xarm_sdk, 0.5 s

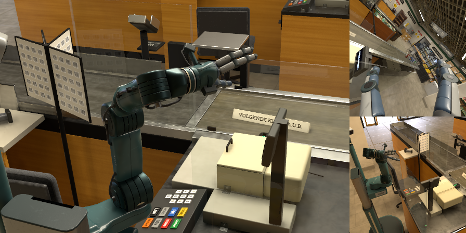R 255 -357 1562, 79 -60 -9, -30 -52 80, 106, tips 0 -63 122, 10 62 123, -10 62 123. Camera -798 -647 2042, 80 35 -48, 37 -93 -6
arm.set_servo_cartesian([255.4, -357.1, 1561.5, 96.1, -36.5, 49.3])
arm.set_gripper_position(850)
arm.move_thumb(0.0, -63.5, 122.3)
arm.move_index(9.7, 62.4, 123.3)
arm.move_middle(-9.7, 62.4, 123.3)

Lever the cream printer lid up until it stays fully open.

arm.set_servo_cartesian([368.3, -317.4, 1572.3, 100.1, -19.9, 53.9])
arm.move_thumb(0.0, -63.4, 122.3)
arm.move_index(9.7, 62.3, 123.3)
arm.move_middle(-9.7, 62.3, 123.3)
